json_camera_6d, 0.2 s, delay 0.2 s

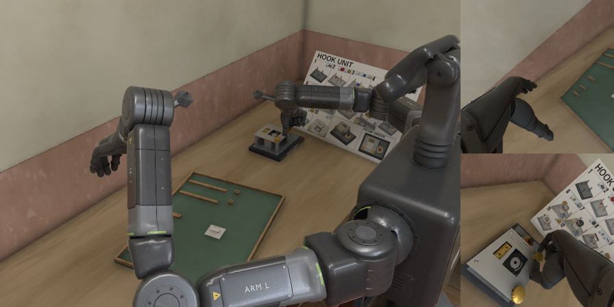R 204 -72 1528, 1 84 55, 43 -50 75, 10, tips 17 31 106, 18 66 107, 7 45 63, -10 43 56, -22 42 51. L -203 48 877, 1 83 55, 78 34 -53, 96, tips 15 12 123, 21 -106 124, 4 -106 125, -13 -107 122, -28 -104 102. Base. Camera 845, -1 -84 -55
{"right": {"position": [0.204, -0.072, 1.528], "rotation": [-0.902, -0.229, 0.366, 0.432, -0.495, 0.754], "gripper": 0.010, "thumb": [0.017, 0.031, 0.106], "index": [0.018, 0.066, 0.107], "middle": [0.007, 0.045, 0.063], "ring": [-0.010, 0.043, 0.056], "little": [-0.022, 0.042, 0.051]}, "left": {"position": [-0.203, 0.048, 0.877], "rotation": [0.630, -0.434, 0.644, 0.776, 0.338, -0.532], "gripper": 0.096, "thumb": [0.015, 0.012, 0.123], "index": [0.021, -0.106, 0.124], "middle": [0.004, -0.106, 0.125], "ring": [-0.013, -0.107, 0.122], "little": [-0.028, -0.104, 0.102]}, "base": [0.000, 0.000, 0.000]}

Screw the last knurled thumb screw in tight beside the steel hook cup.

{"right": {"position": [0.206, -0.074, 1.530], "rotation": [-0.902, 0.242, -0.357, -0.431, -0.491, 0.757], "gripper": 0.009, "thumb": [0.017, 0.031, 0.106], "index": [0.018, 0.064, 0.106], "middle": [0.007, 0.044, 0.063], "ring": [-0.010, 0.042, 0.056], "little": [-0.021, 0.042, 0.052]}, "left": {"position": [-0.202, 0.048, 0.877], "rotation": [0.630, -0.434, 0.644, 0.777, 0.338, -0.532], "gripper": 0.096, "thumb": [0.015, 0.012, 0.123], "index": [0.021, -0.106, 0.124], "middle": [0.004, -0.106, 0.125], "ring": [-0.013, -0.107, 0.122], "little": [-0.028, -0.104, 0.102]}, "base": [0.000, 0.000, 0.000]}
